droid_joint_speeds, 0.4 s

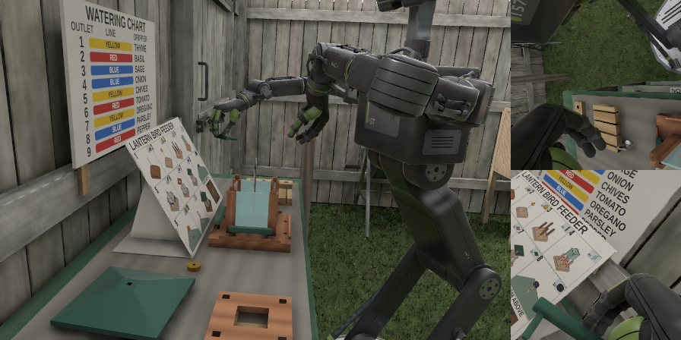R joints 101 94 -106 115 82 -29 12, 473 -376 1037, 31 18 -93, 91 22 35, 9, tips 15 34 124, 23 58 125, 6 58 125, -11 42 56, -22 41 51. L joints 97 32 -80 126 102 -64 -68, 334 -20 1093, 55 -30 -78, 78 52 35, 30, tips 15 -24 124, 24 -69 125, 6 -70 125, -10 -40 66, -21 -40 59. Torso joints 449. Base. Camera 722 936 1271, -27 -93 -26, -96 27 4

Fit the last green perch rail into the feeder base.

[-0.01, 0.00, -0.08, -0.08, 1.50, 0.02, -1.74, 1.00, 0.000, 0.000, 0.000, 0.000, 0.000, 0.000, 0.000, 0.000, 0.000, 0.000, 0.000, 0.000, 0.000, 0.000, 0.000, -0.07, -0.06, -0.04, 0.22, -0.32, 0.08, -0.36, 0.68, 0.000, 0.000, 0.000, 0.000, 0.000, 0.000, 0.000, 0.000, 0.000, 0.000, 0.000, 0.000, 0.000, 0.000, 0.000, 0.000, 0.000, 0.000, 0.000]
